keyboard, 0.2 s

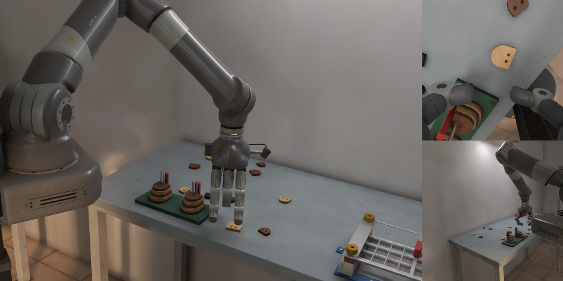R 67 562 1076, -1 100 0, -5 0 -100, 41, tips 0 -33 158, 30 116 164, 0 31 160, -30 120 161. Base. Camera 638, 2 35 94, 100 -5 0

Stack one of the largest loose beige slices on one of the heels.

> d16 f22 s12 e11 x1 ring 0 -1 1
